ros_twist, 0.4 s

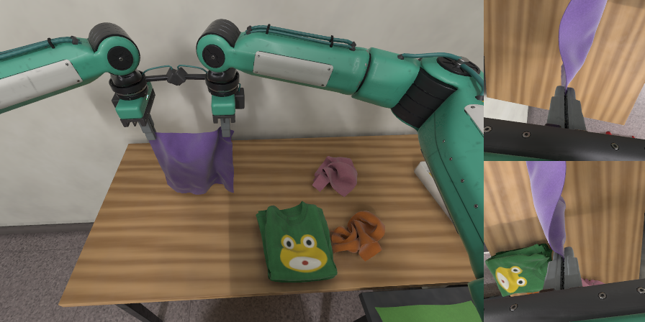R 595 12 1070, 8 -1 -100, 100 0 8, 2. L 595 198 1068, 8 -1 -100, -100 0 -8, 2. Base. Head -3 46. Camera 137 -3 1433, 69 -4 -72, -5 -100 0

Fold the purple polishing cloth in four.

right_twist: {linear: {x: -0.001, y: 0.001, z: 0.000}, angular: {x: 0.00, y: 0.00, z: 0.00}}
right_gripper: {position: 0.001}
left_twist: {linear: {x: 0.001, y: 0.001, z: 0.000}, angular: {x: 0.02, y: 0.00, z: 0.00}}
left_gripper: {position: 0.000}
cmd_vel: {linear: {x: 0.000, y: 0.000}, angular: {z: 0.000}}
head: {pan: 0.00, tilt: 0.00}
